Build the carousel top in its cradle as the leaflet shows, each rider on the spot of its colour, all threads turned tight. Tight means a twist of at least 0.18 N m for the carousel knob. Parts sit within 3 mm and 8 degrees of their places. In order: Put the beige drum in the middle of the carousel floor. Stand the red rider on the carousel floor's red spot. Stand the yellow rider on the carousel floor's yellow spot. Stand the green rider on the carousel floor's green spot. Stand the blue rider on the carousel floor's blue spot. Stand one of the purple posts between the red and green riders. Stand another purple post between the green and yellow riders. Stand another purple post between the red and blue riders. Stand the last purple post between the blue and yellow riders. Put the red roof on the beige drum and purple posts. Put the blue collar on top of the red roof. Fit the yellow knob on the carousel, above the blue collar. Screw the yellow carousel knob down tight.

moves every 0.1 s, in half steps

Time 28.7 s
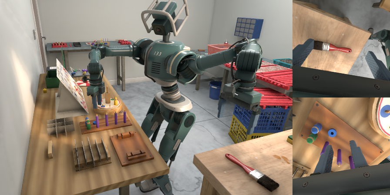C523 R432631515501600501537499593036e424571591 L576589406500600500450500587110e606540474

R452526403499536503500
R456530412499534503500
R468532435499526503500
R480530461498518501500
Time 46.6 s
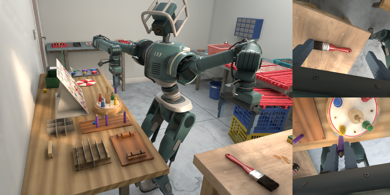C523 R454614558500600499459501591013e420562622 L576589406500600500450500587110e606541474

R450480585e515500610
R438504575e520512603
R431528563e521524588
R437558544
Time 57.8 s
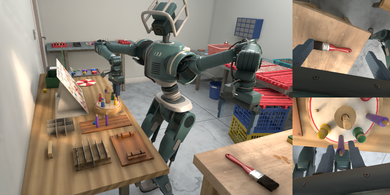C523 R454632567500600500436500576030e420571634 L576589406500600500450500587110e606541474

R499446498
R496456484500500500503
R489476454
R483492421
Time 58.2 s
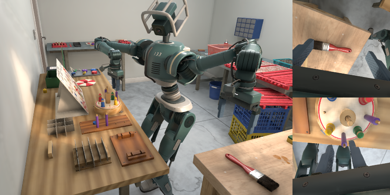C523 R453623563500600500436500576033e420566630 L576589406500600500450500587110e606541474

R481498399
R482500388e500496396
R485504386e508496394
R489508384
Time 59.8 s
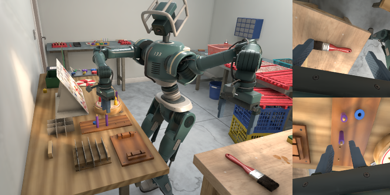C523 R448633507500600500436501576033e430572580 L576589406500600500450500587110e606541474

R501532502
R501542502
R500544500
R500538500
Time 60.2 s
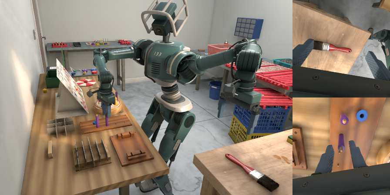C523 R448641507499600500436500576033e430576580 L576589406500600500450500587110e606541474

R500524500500500500467
R500512500
hold
R500502500
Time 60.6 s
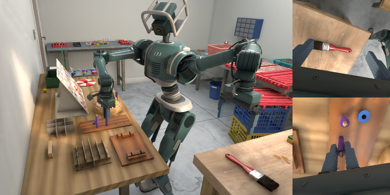C523 R448644507499600500436500577014e430578579 L576589406500600500450500587110e606541474

hold
hold
R500494500
R498474501
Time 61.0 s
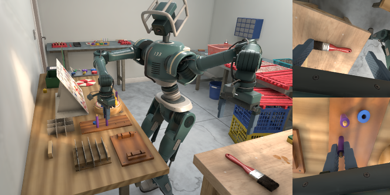C523 R448643507499600500436500576013e430578579 L576589406500600500450500587110e606541474

R492458511
R477458534
R462464561
R450466581
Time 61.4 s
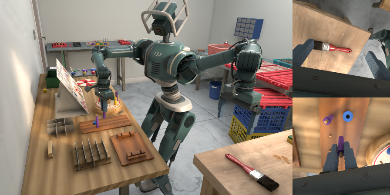C523 R442635516499600499436500576013e426573587 L576589406500600500450500587110e606541474

R444466588
R444466591
R447468593
R454470598e487478604
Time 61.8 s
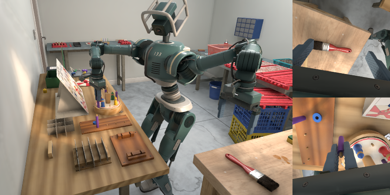C523 R431628535499600499436500576013e420569607 L576589406500600500450500587110e606541474

R466478599502500499500
R479490599
R493506585
R497522558
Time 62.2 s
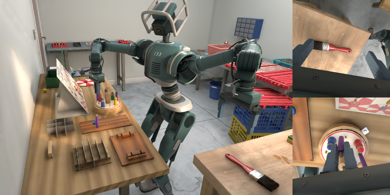C523 R427627555499600499436500576013e419568628 L576589406500600500450500587110e606541474

R501528531
R501518511
hold
hold
hold
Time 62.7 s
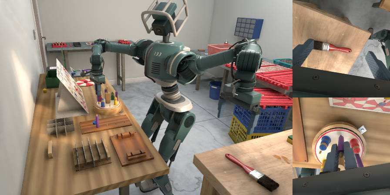C523 R427630557499600500436500576013e420570631 L576589406500600500450500587110e606541474

R499504498
R499508498
R502510499
R502510499
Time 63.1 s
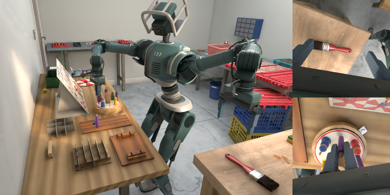C523 R427632557499600500436500576013e420570631 L576589406500600500450500587110e606541474

R500510500
R500510500
R500510500
R500510500
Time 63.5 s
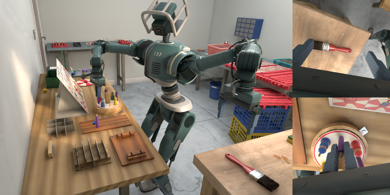C523 R427634557499600500436500576013e420571631 L576589406500600500450500587110e606541474

R500510500
R500510500
R500508500
hold
hold
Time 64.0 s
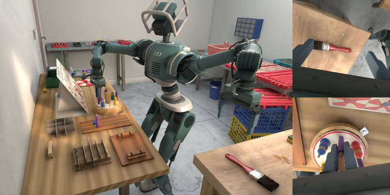C523 R427635557499600500436500576013e420572631 L576589406500600500450500587110e606541474

R500500500
hold
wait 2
R499500498500500500517
hold
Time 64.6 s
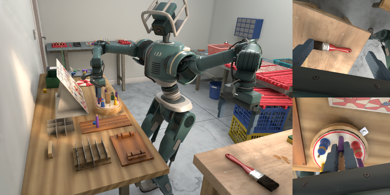C523 R427635557499600500436500577016e420572631 L576589406500600500450500587110e606541474

hold
hold
R501496502
R501478502
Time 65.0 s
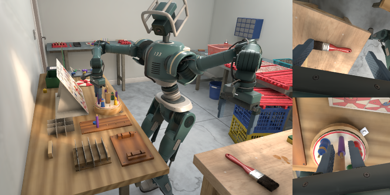C523 R427635557499600500436500576030e420572631 L576589406500600500450500587110e606541474

R498458501
R499446503
R500448496500500500503
R500462470
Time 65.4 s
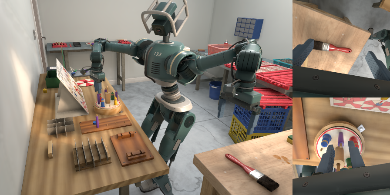C523 R427625557499600499435500576030e420568631 L576589406500600500450500587110e606541474

R502478440
R508492412
R512502397
R518508391e508498390
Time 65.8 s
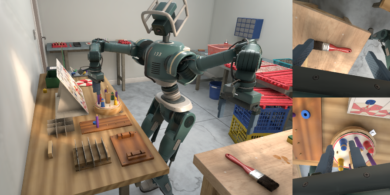C523 R428622540500600500435500576033e419567615 L576589406500600500450500587110e606541474

R518512391e516500392
R519518393e523508393
R520524395e530514394
R520528397
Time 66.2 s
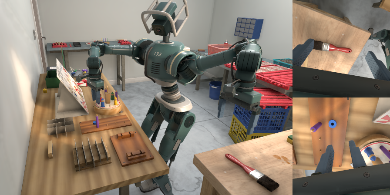C523 R432625518500600500435500576033e424568592 L576589406500600500450500587110e606540474

R519532407
R514534432
R507532458
R502520483
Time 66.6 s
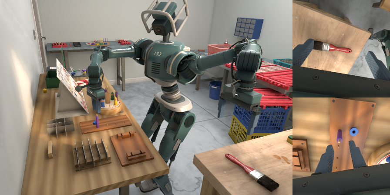C523 R436632503500600500435500576033e431572578 L576589406500600500450500587110e606540474

hold
R498500501
hold
R499506498
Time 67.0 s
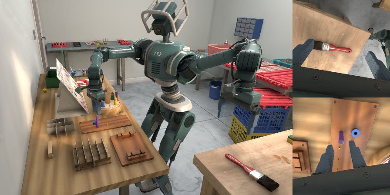C523 R436633502500600500435500576033e431573577 L576589406500600500450500587110e606540474

R500526500
R500546500
R500552500
R500546500502500499467
